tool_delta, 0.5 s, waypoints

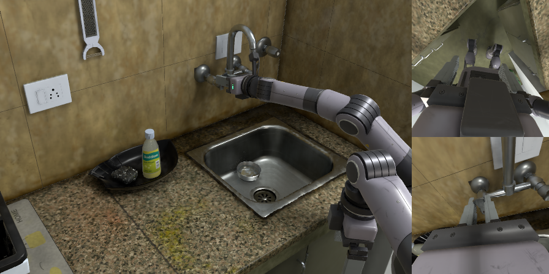R 69 634 1299, -59 22 77, 80 11 59, 21. L 277 641 562, 0 100 0, 14 0 99, 94. Camera 1745, 1 55 83, 100 -2 0

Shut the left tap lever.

R500503499502499507480 L500500500
